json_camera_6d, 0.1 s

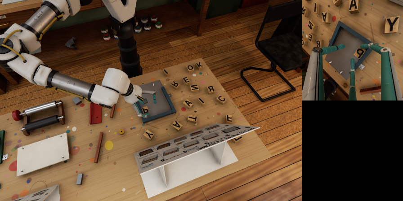R -13 28 920, 41 35 85, -84 51 20, 58, tips 0 -36 199, 31 18 199, -31 18 199. Base. Camera 839, -3 -54 -84
{"arm": {"position": [-0.013, 0.028, 0.920], "rotation": [0.360, 0.790, -0.497, -0.839, 0.507, 0.198], "gripper": 0.058, "thumb": [0.000, -0.036, 0.199], "index": [0.031, 0.018, 0.199], "middle": [-0.031, 0.018, 0.199]}, "base": [0.000, 0.000, 0.000]}

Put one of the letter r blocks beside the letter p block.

{"arm": {"position": [0.017, -0.005, 0.929], "rotation": [0.453, 0.753, -0.478, -0.805, 0.576, 0.145], "gripper": 0.059, "thumb": [0.000, -0.035, 0.200], "index": [0.031, 0.018, 0.199], "middle": [-0.031, 0.018, 0.199]}, "base": [0.000, 0.000, 0.000]}
